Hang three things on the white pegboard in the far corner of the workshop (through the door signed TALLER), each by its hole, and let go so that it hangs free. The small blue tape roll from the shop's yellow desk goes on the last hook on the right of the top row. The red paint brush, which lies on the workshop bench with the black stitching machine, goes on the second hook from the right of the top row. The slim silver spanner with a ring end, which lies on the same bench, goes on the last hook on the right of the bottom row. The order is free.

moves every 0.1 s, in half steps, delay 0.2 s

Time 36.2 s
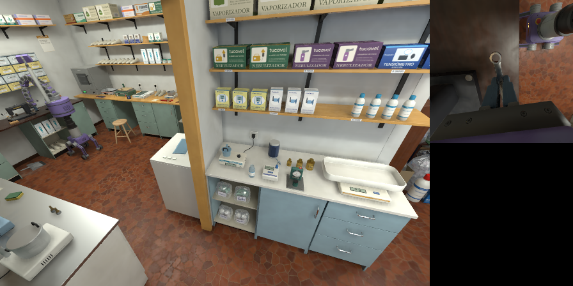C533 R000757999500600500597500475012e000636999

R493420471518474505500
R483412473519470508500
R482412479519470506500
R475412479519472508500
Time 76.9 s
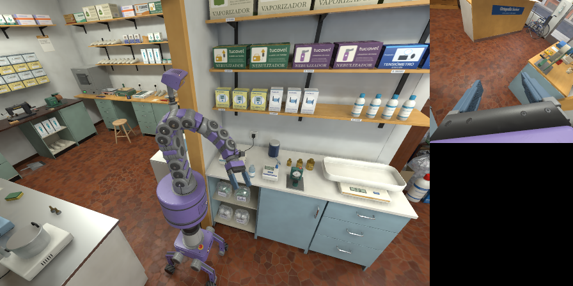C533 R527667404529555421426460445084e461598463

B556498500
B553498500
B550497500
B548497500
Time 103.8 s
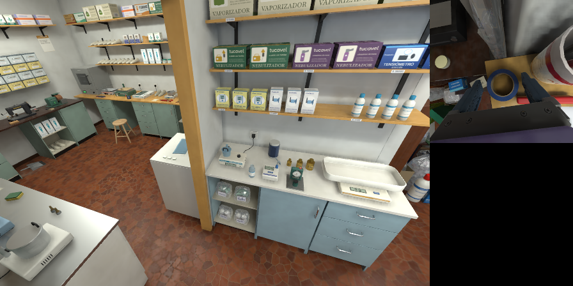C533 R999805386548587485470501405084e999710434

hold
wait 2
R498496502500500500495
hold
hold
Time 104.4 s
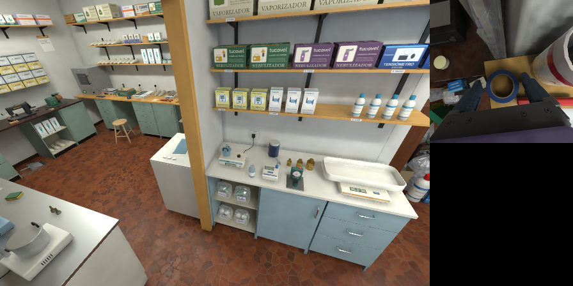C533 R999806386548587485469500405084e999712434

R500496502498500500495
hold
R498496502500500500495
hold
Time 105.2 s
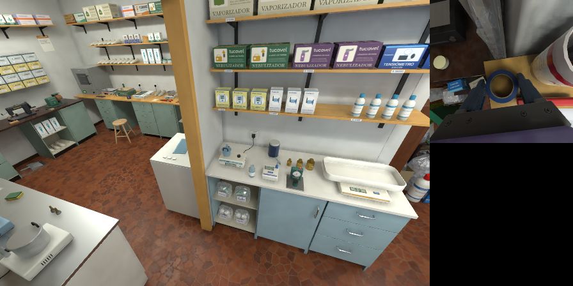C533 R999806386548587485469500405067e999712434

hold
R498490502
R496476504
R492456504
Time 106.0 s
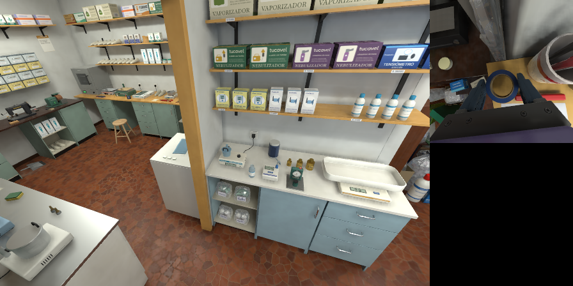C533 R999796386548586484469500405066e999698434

R490468502
hold
hold
hold
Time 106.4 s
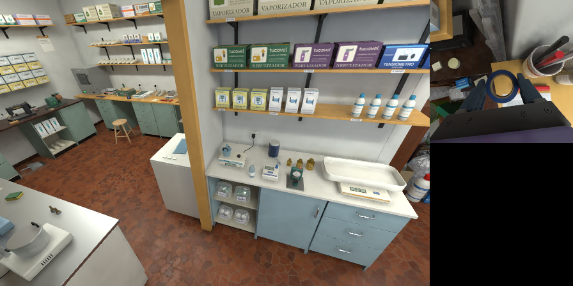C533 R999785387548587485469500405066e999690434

R498484510498502498500
R498470518496504496500
R500454526494504494500
R503444532494506492500
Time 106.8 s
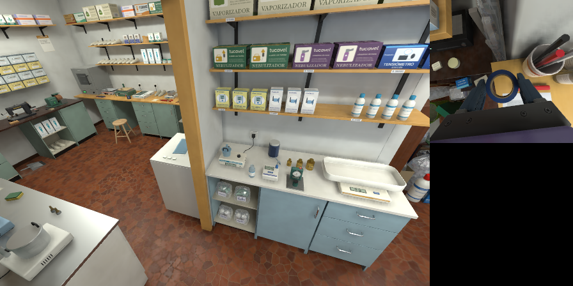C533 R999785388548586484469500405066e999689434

R505438536492508492500
R507432542490508494500
R509428544490508494500
R511426548490508494500
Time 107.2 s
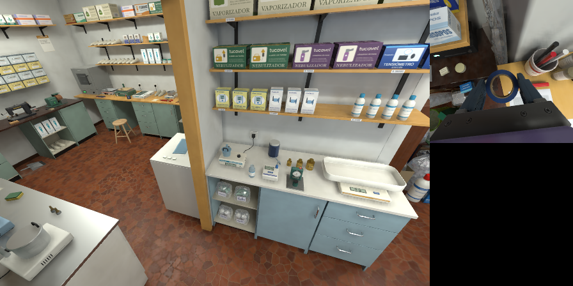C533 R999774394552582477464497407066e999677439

R511422550492510496500
R509418550490510496500
R505416552490510496500
R503412556490510498500
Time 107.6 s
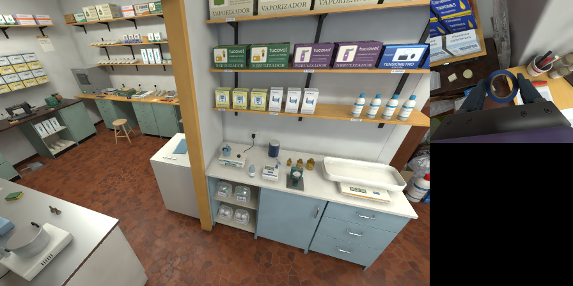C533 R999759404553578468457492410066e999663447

R497412556490512500500
R493412558490512500500
R489406558488512498500
R483412560488510500500e485432562
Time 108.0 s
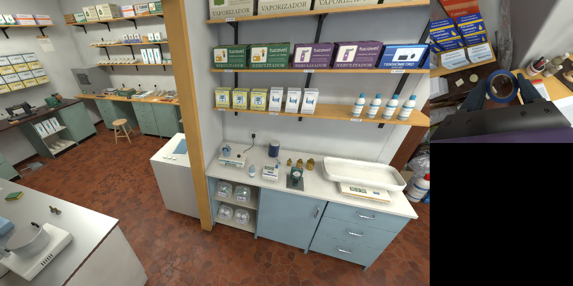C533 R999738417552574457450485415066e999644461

R479412560488510502500e489432566
R477412560488512502500e491432574
R473414560490512502500
R469414561490510500500
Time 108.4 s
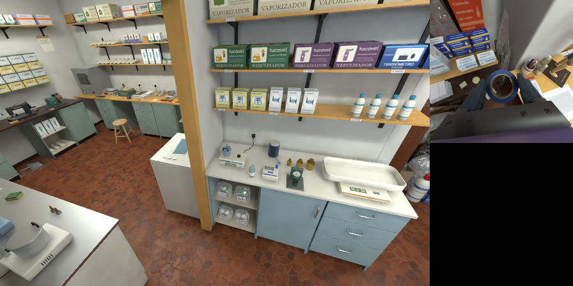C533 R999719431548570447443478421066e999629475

R467412561488510500500
R463414559488510502500e469448567
R463416559488510502500e461454559
R459418557488510500500e457458557
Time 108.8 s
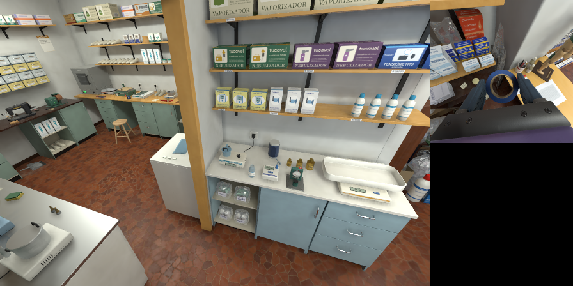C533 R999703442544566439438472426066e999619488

R457416557490508500500e453462549
R455416559490508500500e449464543
R451420555490508500500e449468539
R451422553490506500500e449472533
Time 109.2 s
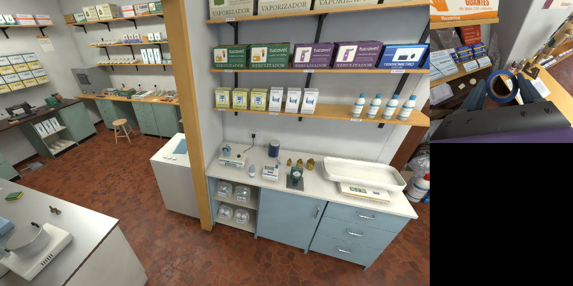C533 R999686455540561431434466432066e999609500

R457434545492506500500e456478525
R467448533494504500500e468484517
R482470516
hold
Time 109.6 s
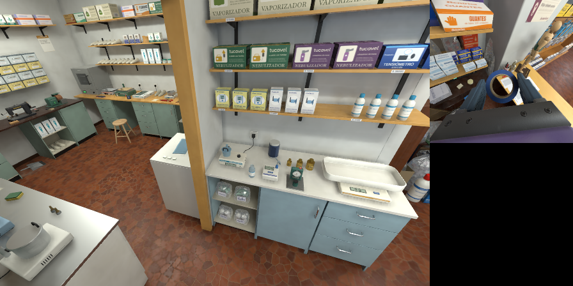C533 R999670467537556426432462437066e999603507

hold
hold
hold
hold
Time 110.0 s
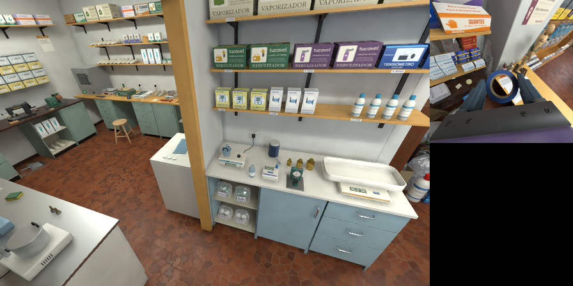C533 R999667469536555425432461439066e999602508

R496496498
hold
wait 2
B499500501
B495501504
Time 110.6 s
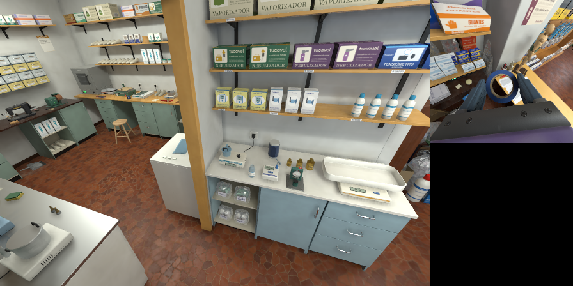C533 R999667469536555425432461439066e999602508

B490501508
B484501512
B479502516
B474503519
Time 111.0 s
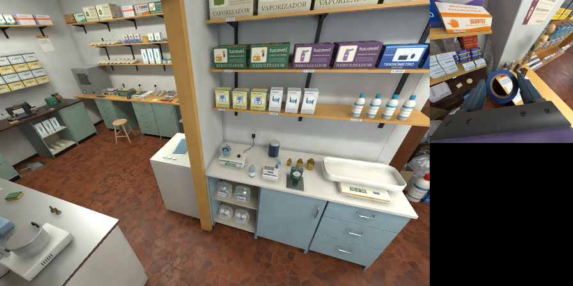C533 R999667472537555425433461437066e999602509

B469503523
B464503528
B460503531
B456504534
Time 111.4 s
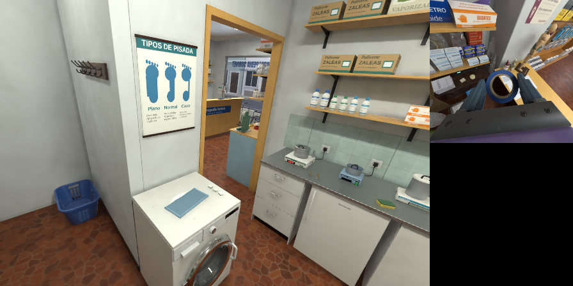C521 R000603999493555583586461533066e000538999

B451504537
B447504541
B443504544
B440504546
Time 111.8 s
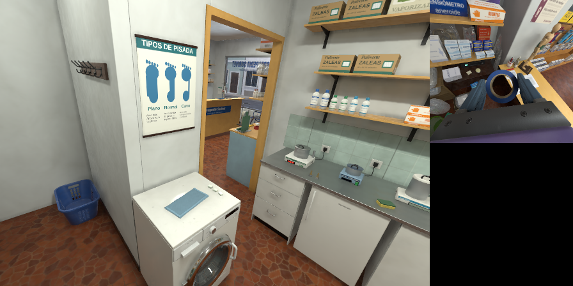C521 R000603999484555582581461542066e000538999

B437504548
B435504550
B433504552
B430505553
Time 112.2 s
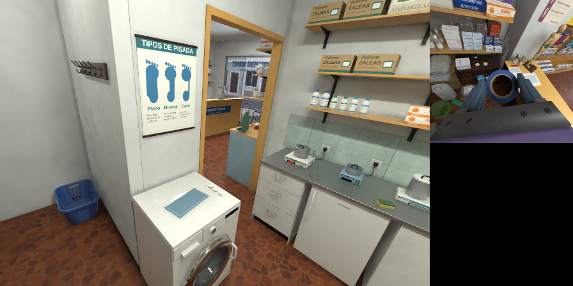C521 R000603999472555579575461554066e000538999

B428505555
B428504555
B427504556
B427504556
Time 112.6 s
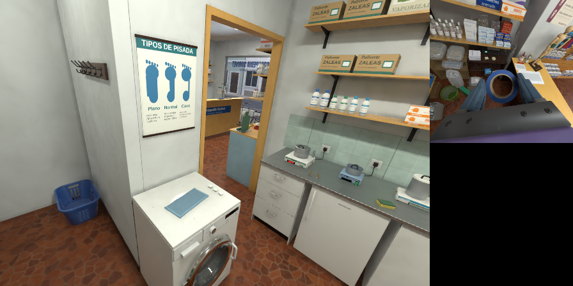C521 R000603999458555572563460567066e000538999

B426504557
B426505557
B427505556
B430504554
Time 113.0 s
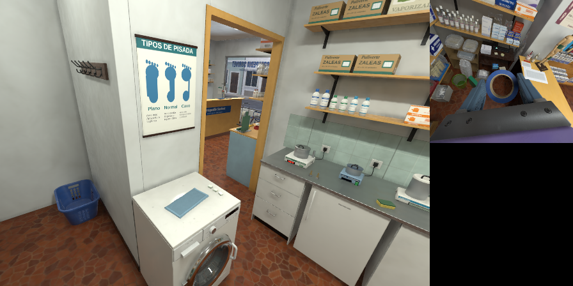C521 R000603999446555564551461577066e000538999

B431504553
B432504552
B434505550
B437505549
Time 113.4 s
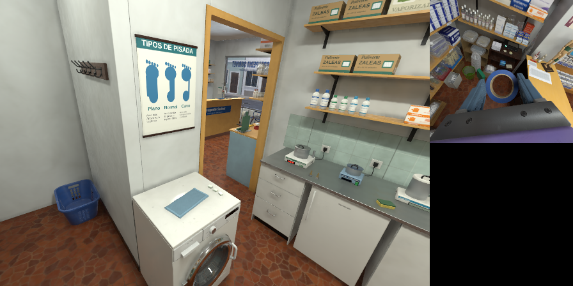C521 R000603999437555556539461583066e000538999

B441504546
B444504543
B447504540
B451504538
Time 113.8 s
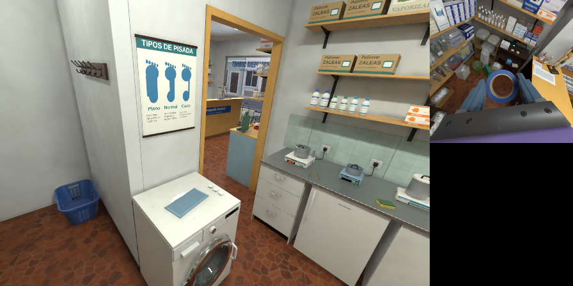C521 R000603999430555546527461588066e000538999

B455503535
B460503531
B464503527
B469503523
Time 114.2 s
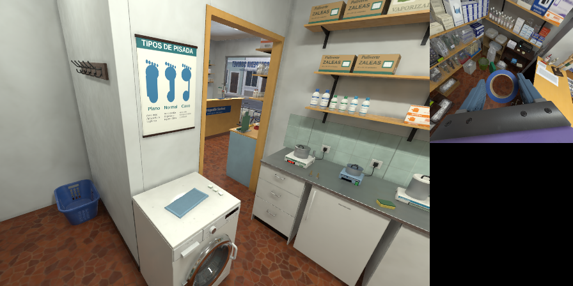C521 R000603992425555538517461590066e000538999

B475502519
B480502516
B485502512
B490501508
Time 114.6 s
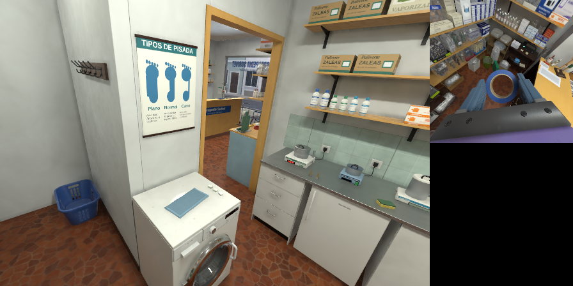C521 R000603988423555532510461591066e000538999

B495500504
B498501502
B499503502
B497507504
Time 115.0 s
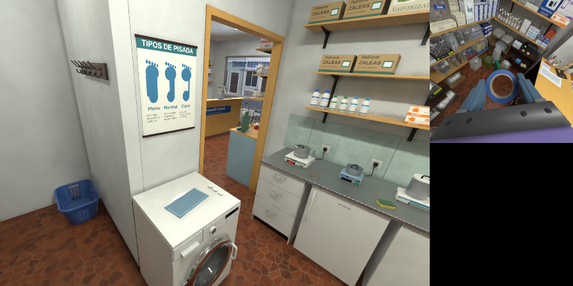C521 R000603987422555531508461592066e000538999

B495510508
B493513511
B491516513
B489519515
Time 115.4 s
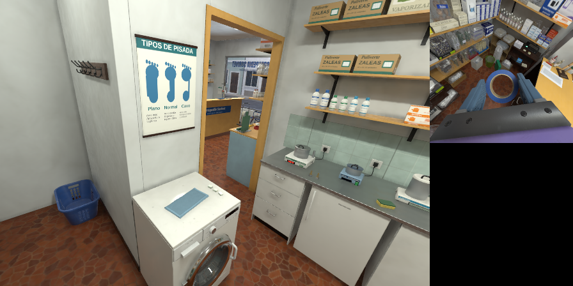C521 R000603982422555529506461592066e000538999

B488521517
B486524520
B484527522
B483530524
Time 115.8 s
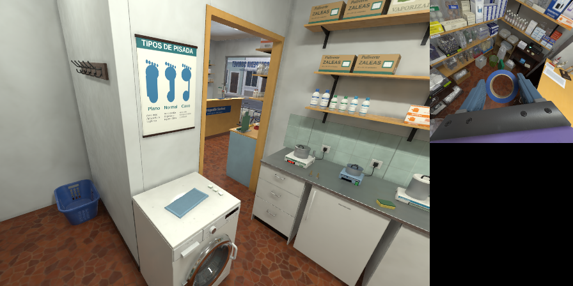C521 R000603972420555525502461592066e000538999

B482532527
B480534529
B478537531
B476540533
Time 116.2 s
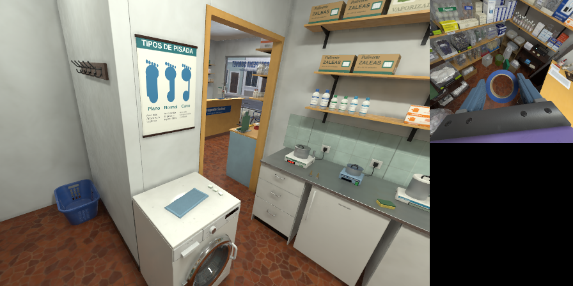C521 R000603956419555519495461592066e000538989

B475543535
B474544536
B472546538
B470548541
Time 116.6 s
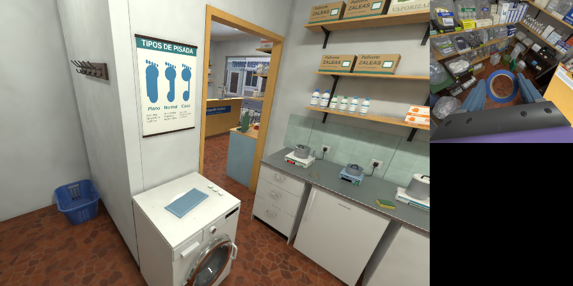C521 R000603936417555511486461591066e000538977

B470550542
B469553544
B468554545
B466555546
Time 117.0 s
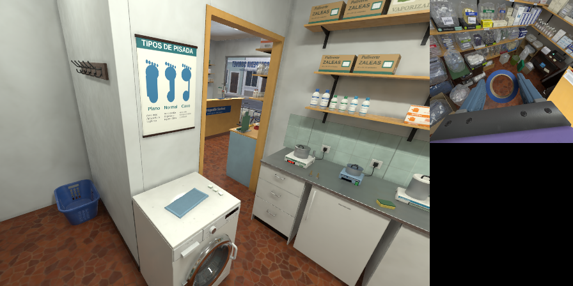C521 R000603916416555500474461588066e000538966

B465556547
B465558548
B464560550
B463561551
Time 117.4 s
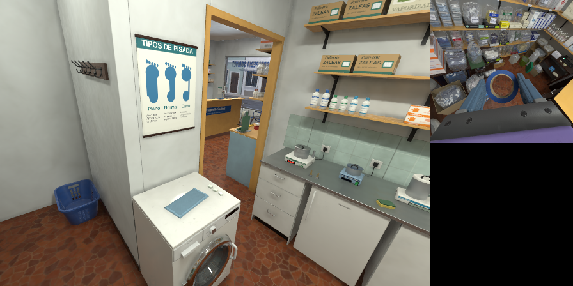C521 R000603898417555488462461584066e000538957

B462562552
B462562552
B461562552
B461563553
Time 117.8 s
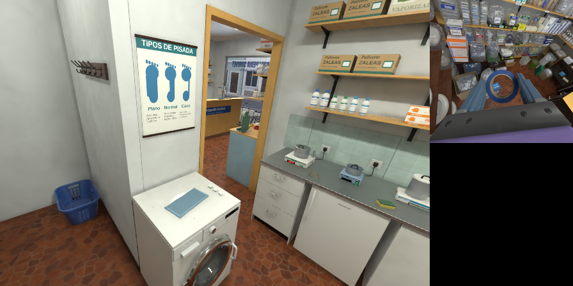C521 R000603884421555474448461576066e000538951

B460564554
B461564554
B460565555
B460565554
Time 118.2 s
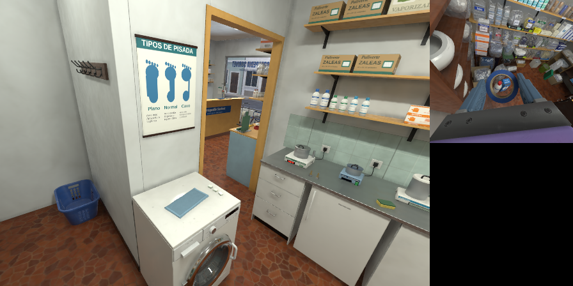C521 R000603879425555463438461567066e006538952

B460565554
B460565554
B461563553
B461563553
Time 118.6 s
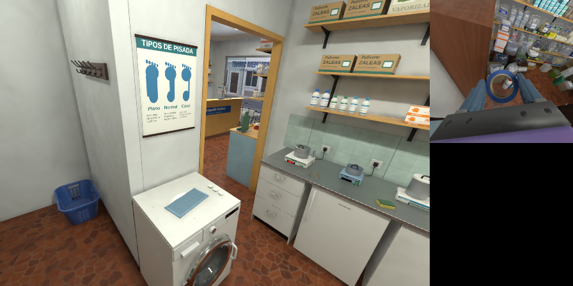C521 R024603882432555451427461556066e044538959

B461563553
B462561551
B463561551
B463561551
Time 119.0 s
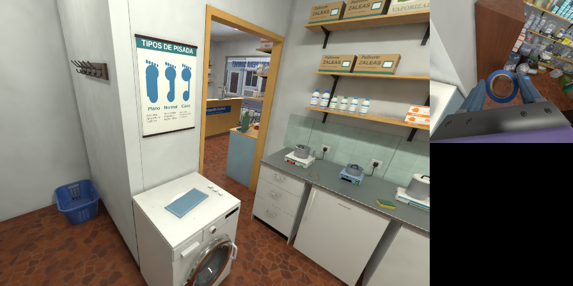C521 R071603893441555440419461544066e079538972

B464559549
B465557548
B466556547
B467554545
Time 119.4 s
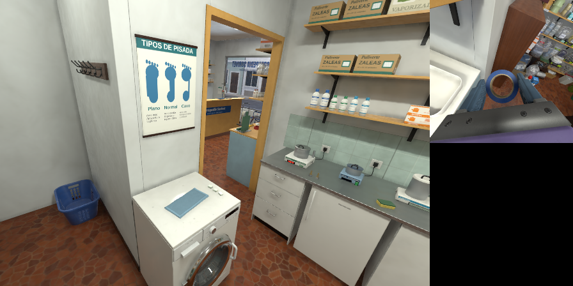C521 R120603912452555431413461529066e117538994

B468553544
B469552543
B470549541
B471547540
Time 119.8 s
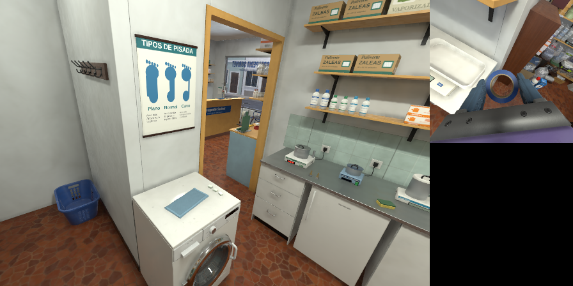C521 R151603930461555426410461518066e135538999

B473545538
B475543536
B476541534
B477539532
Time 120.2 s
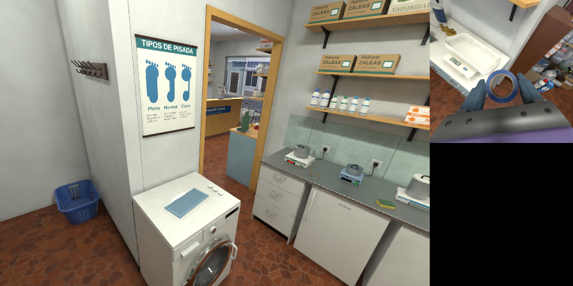C521 R179603952470555422408461507066e155538999

B478537530
B480534528
B482530525
B484528523
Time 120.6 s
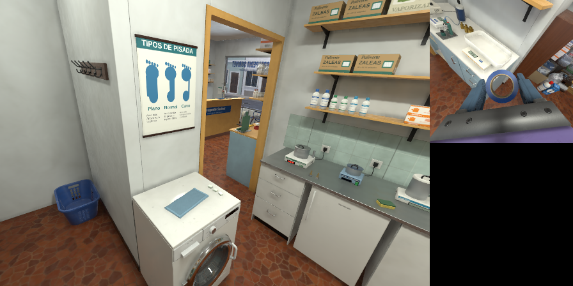C521 R201603972478555419408461498066e169538999

B486526521
B487523520
B488520517
B490517514
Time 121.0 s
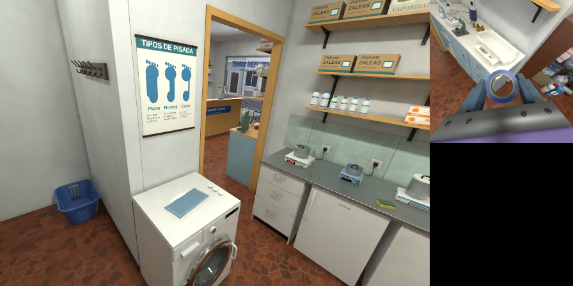C521 R214603988484555418408461492066e178538999

B492514511
B494511509
B496508507
B497505504
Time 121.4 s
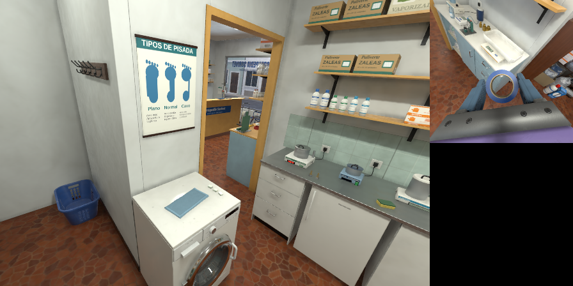C521 R222603997487555417409461488066e183538999

hold
B501501501
B506501501
B510502500
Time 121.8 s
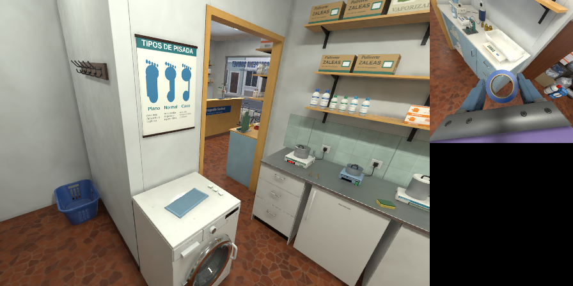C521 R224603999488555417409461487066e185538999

B514503500
B518504500
B522504501
B526505501
